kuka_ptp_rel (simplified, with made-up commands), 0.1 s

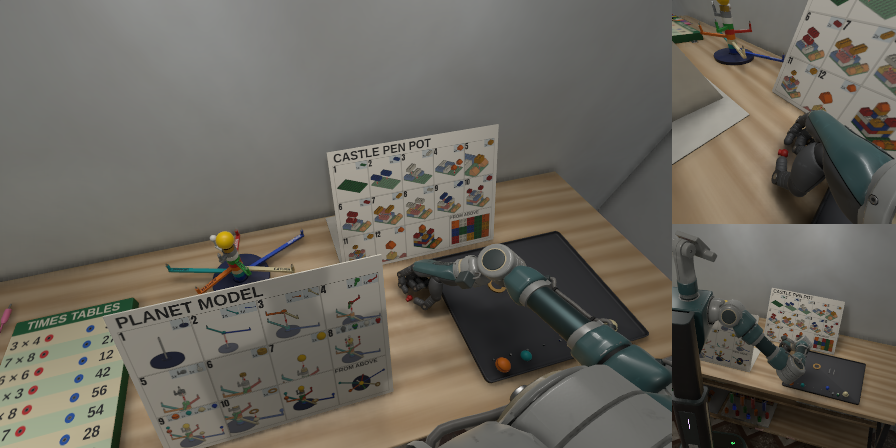R joints -21 49 7 89 96 -52 -31, 375 -336 9, -13 48 -87, 97 24 -1, 10, tips 17 29 107, 17 65 108, 7 43 74, -10 40 66, -21 39 59. Torso joints 749. Base. Head -24 50. Camera 121 -37 706, 59 -26 -77, -41 -91 0

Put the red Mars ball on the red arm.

PTP_REL {A1 0.19, A2 -0.24, A3 -0.15, A4 -0.48, A5 0.04, A6 -0.03, A7 -0.48}
GRIP(10.3)
